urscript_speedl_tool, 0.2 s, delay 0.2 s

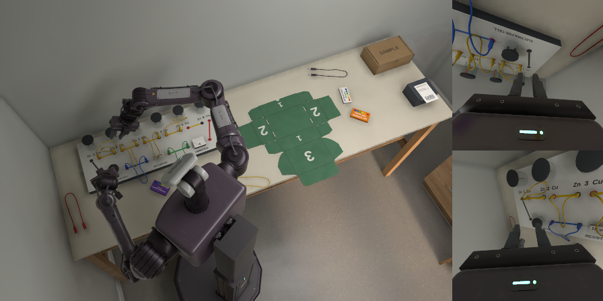R -496 1520 848, -54 82 -18, 78 57 27, 32. L -557 1598 695, -39 76 51, -80 0 -60, 20. Base. Camera 2612, 0 89 45, 100 0 0

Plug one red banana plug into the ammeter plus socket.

speedl(in_tool([-0.027, 0.079, 0.084, 0.32, -0.29, -1.73]), a=5) # right
rq_move(181) # right
speedl(in_tool([0.000, 0.000, 0.000, 0.00, 0.00, 0.00]), a=5) # left
rq_move(209) # left
set_base([0.000, 0.000, 0.00])
